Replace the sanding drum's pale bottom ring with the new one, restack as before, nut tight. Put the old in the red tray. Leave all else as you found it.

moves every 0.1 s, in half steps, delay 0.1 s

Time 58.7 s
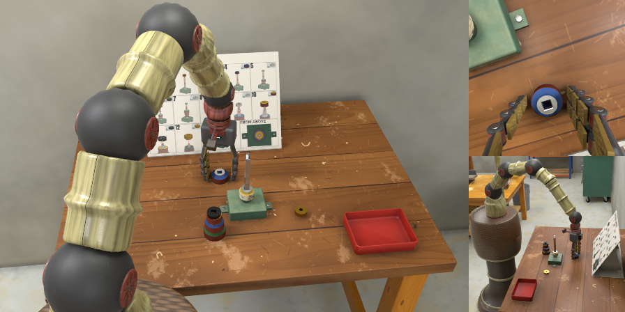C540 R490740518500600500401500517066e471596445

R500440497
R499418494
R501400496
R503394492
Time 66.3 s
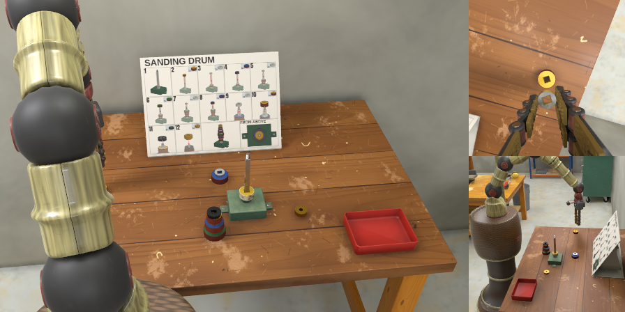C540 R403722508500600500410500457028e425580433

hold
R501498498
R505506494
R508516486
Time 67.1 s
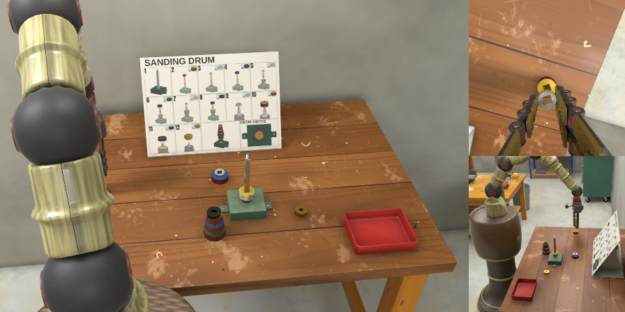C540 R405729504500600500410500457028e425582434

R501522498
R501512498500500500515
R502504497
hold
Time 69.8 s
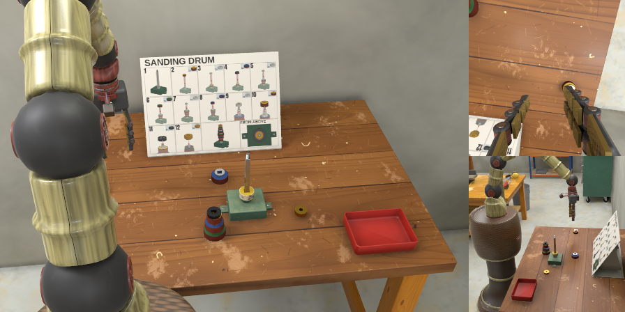C540 R426699500500600501404500472056e438563418

R599462484498512499500
R600468483498512499500
R603472482498512499500
R603476482498512499500
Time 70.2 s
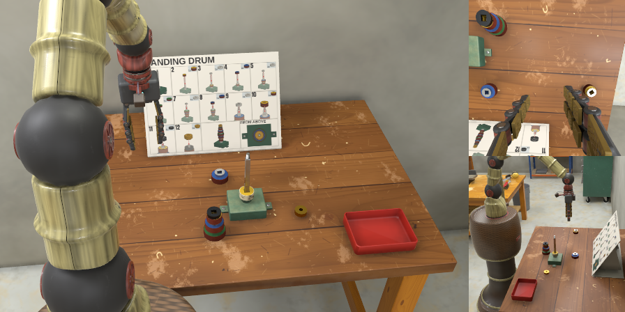C540 R446691497499600500402499481056e447559412

R604482481500512497500
R606486482500512497500
R605488484500512497500
R605490484498510499500
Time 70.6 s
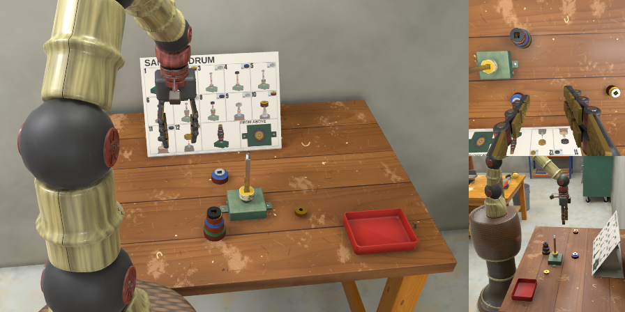C540 R469688494499600500401499489056e456557408

R606492482500510500500
R606494482501512498500
R603500482500512497500
R598506483500510497500
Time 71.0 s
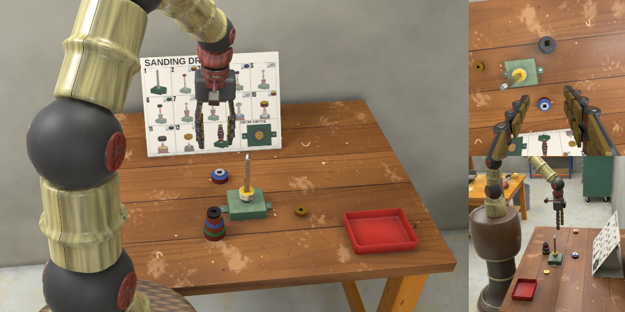C540 R491686491499600500400499498056e464557407

R575522486500510497500
R550538490500508497500
R524560495500508497500
R507580498501510498500
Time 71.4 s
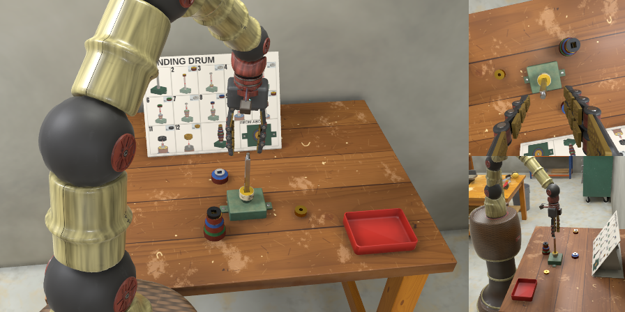C540 R508691488499600500400499505056e472560410

R497594498501510498500
R497598498501510498500
R497592498501510498500
R497582498500510500500
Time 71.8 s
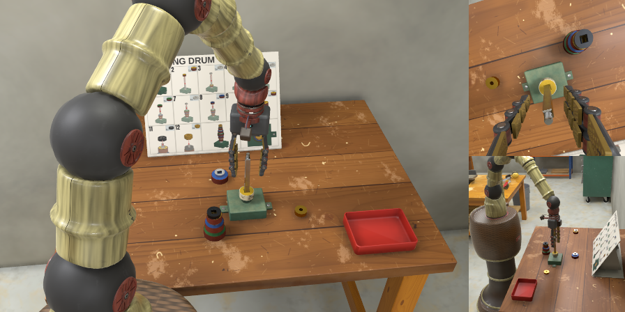C540 R509711488500600500401500512056e477569418

R498558499
R498534499501502498500
R497512498
hold
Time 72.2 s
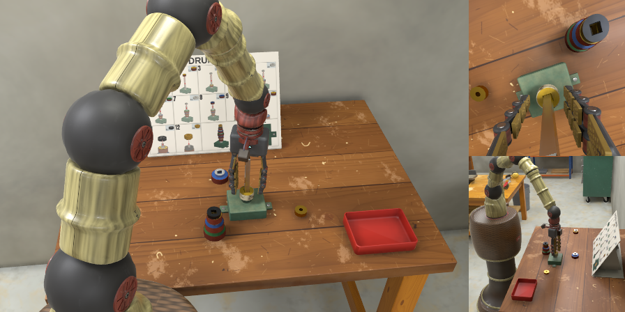C540 R510725488500600499401500517056e479577424

hold
R500498497502500501476
hold
hold
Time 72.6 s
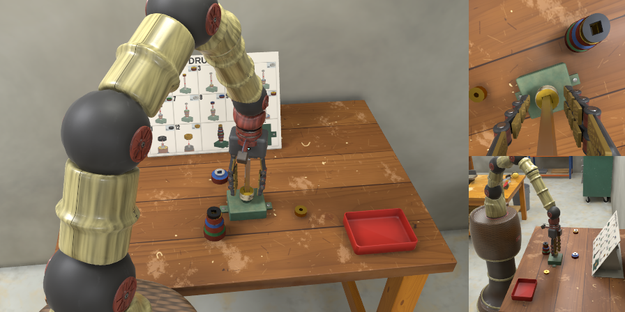C540 R509725488500600500401500517056e479577424

hold
R498496499
hold
hold
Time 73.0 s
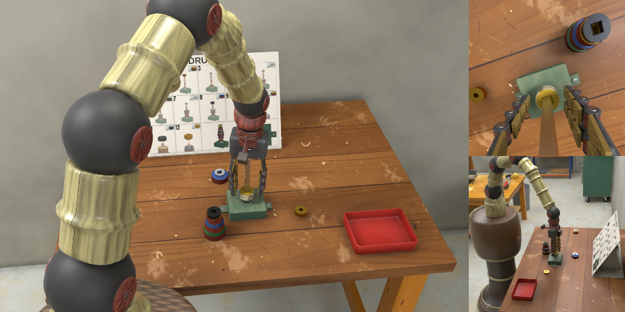C540 R509726488500600500401500517055e480577424

hold
hold
hold
hold
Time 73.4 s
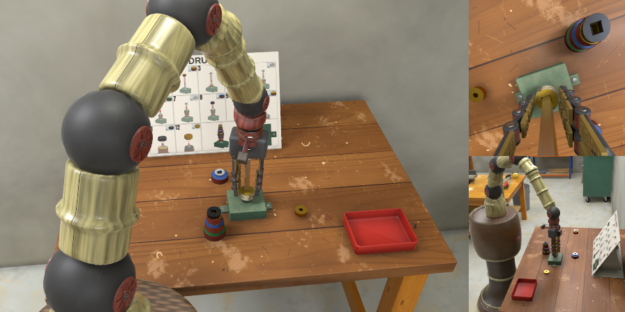C540 R509726488500600500401500517038e480577424

hold
R500496497500500500490
hold
hold
hold
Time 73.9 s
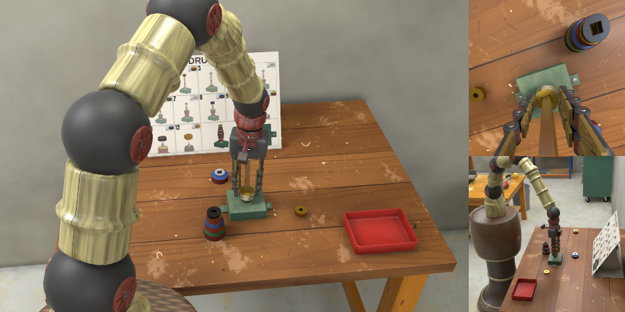C540 R509725488499600500401499517038e480577424

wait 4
R498498499
hold
hold
R498486499
R498470499
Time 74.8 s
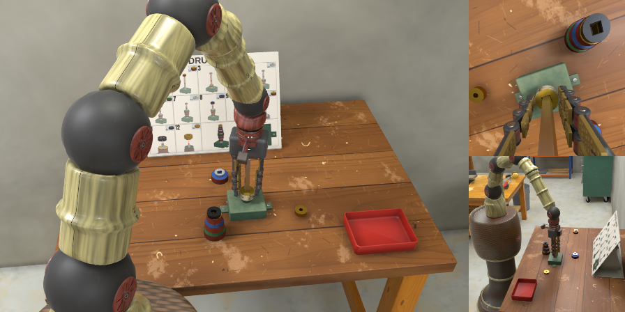C540 R509726488500600500401500517038e480577424

R498444499
R497426498
R498414499
R498412499
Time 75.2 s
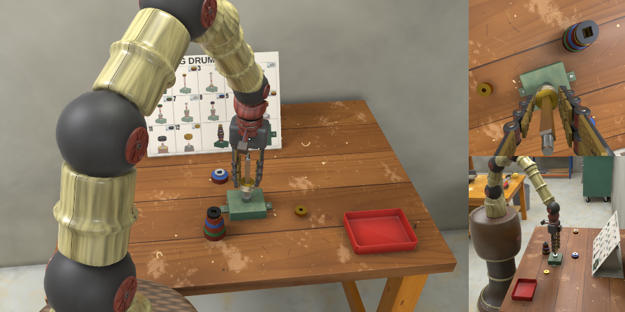C540 R509715488500600501401500517038e477571420

R500410497
R500412497
R500416500
R502426497
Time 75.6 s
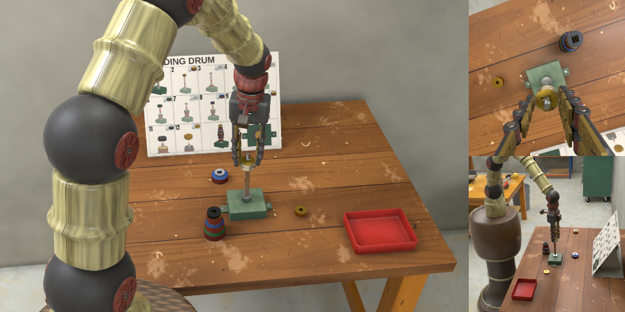C540 R509697488500600501401500517038e473562411

R518444493
R540460487
R566478479
R588488473
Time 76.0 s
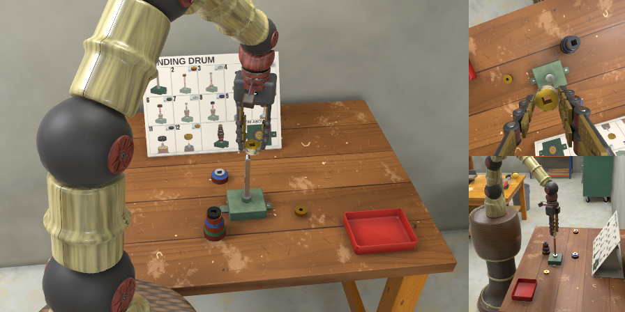C540 R513684487499600500401499517038e473558407

R597496470
R598500469500500497500
R598504469
R596504469
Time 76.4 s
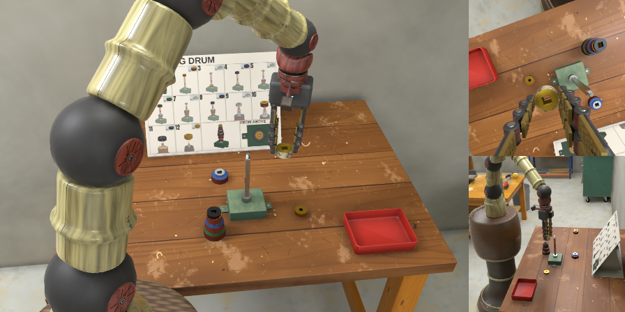C540 R533684481499600500401499517038e482560406

R596506469
R597510470
R594516471
R592522471
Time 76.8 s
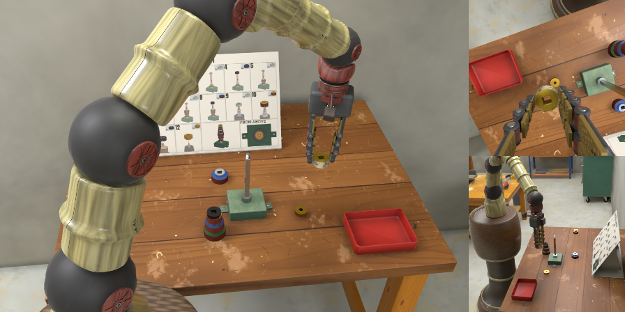C540 R555686474499600500401499517038e493565406

R592528471
R589534472
R582546474
R575558476
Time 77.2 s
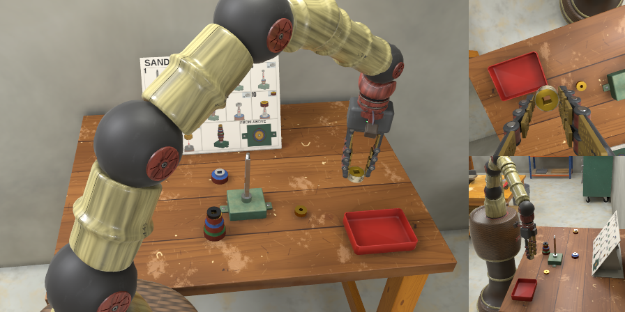C540 R576693468499600500401499517038e506574407

R563572480
R549580484
R531582488
R515576494
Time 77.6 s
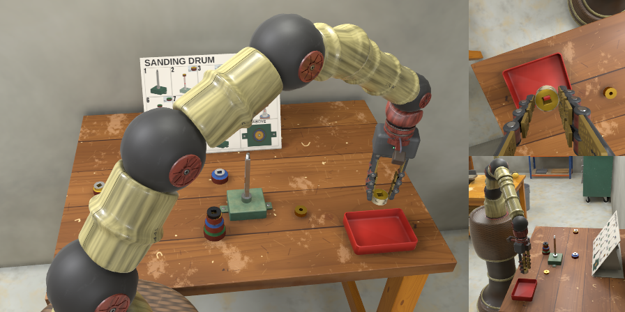C540 R591708464499600500401499517038e518586409

R502556497
R496534499
R496512499
hold
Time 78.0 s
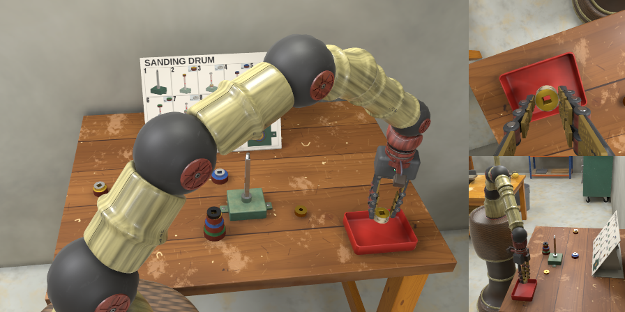C540 R593721463500600500401500517038e522593411

hold
hold
hold
R496496499
hold
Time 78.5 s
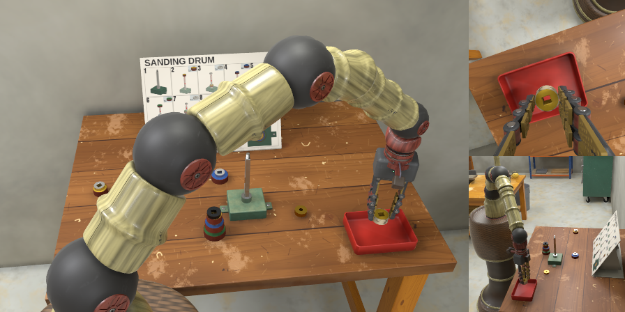C540 R593722463500600500401500517038e522594411

R496496499
hold
hold
R504506498
R508520499
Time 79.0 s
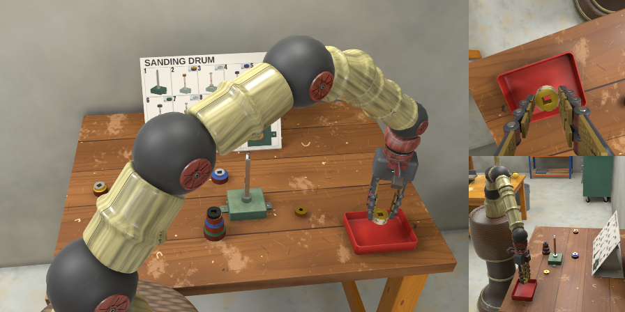C540 R593722463500600500401500517038e522594411

R507540498
R506550499
R501546498
R500530497
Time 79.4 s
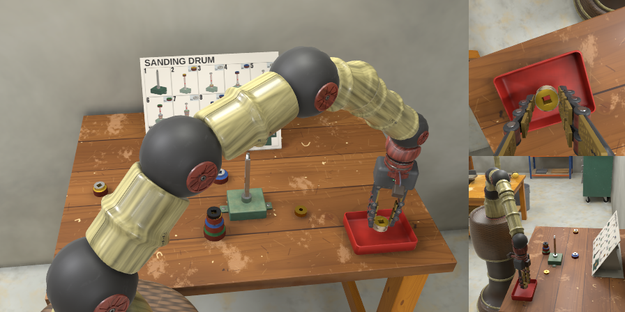C540 R594731463500600500401500517038e525600412

R497518498
R497512498500500500514
R498506499
hold
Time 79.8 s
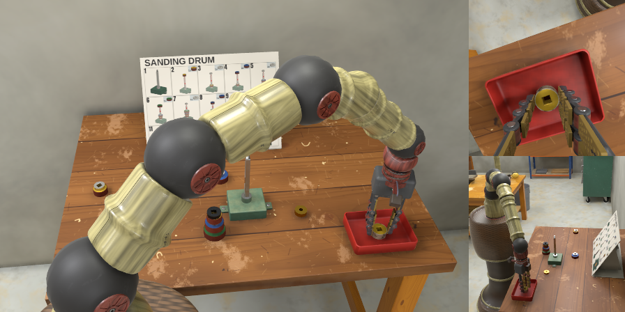C540 R594737463500600500401500517038e526604413

hold
hold
R497496498
hold
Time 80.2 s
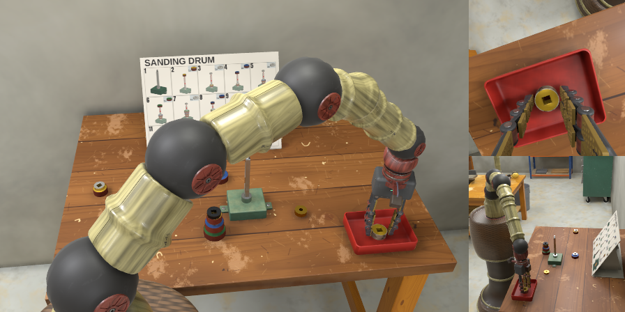C540 R595737463500600500401500517047e526604413

hold
hold
hold
R498482499
R498466499501498498500
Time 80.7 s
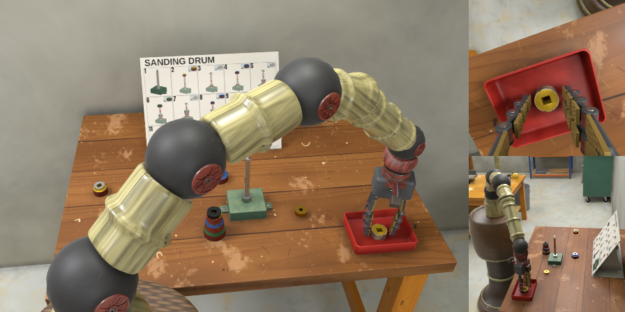C540 R595737463500600500401500517052e526604413

R496436499501496498500
R490414497500494500500
R480398500500492500500
R466396505499492502500
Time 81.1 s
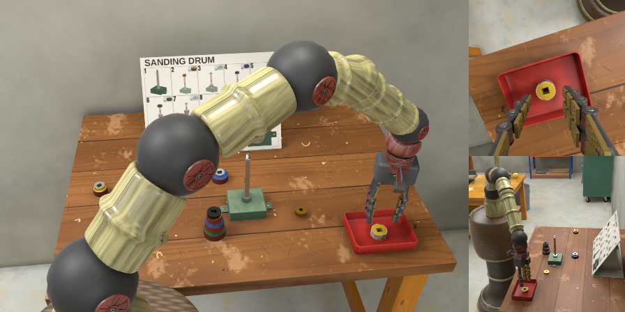C540 R594723464501600500401501514052e523596411

R447402510499492502500
R432412514499492502500
R418424516499492502500
R410434517500492500510
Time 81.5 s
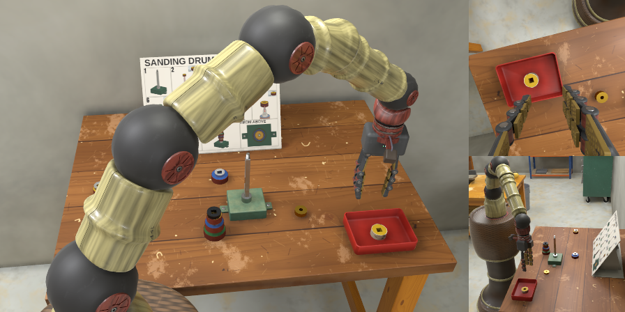C540 R582703466501600500400500508052e513581408

R402446517499492502500
R398454519499492502500
R396462519500492503500
R394468521500492503500
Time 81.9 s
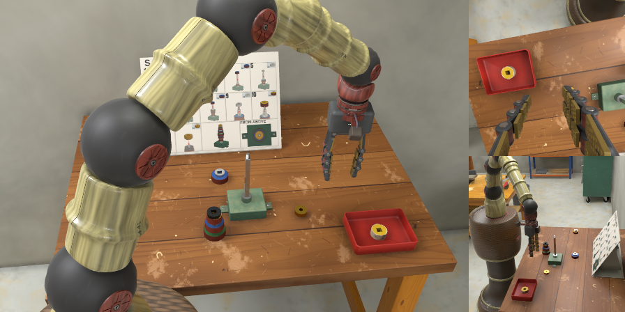C540 R561693471501600500400501501052e498569406

R393474520499492502500
R390478520499492502500
R389482522500492503500
R392484521500492503500
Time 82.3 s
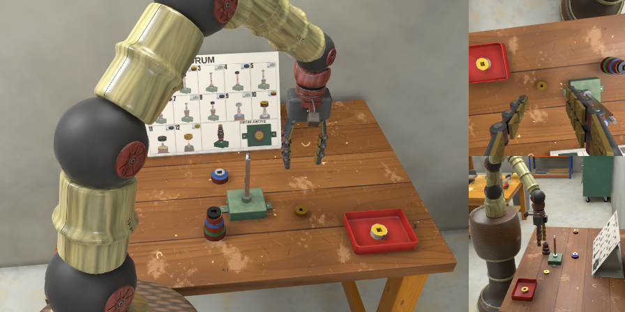C540 R538688475501600500400501496062e485562404

R392488521499490502500
R390490520499490502500
R390492520500492503500
R390494520500492503500
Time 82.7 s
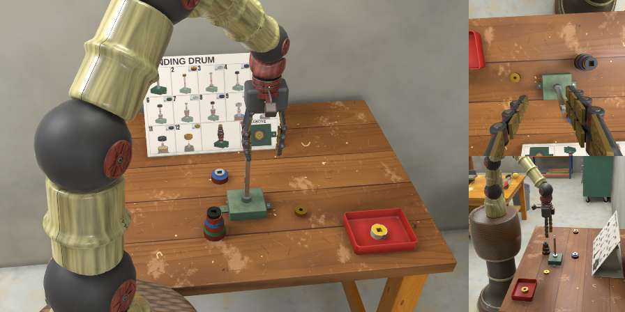C540 R515686480501600500401501489062e474557403

R390496523502492501500
R390498523502492501500
R392498521500492503500
R392502521500492503500
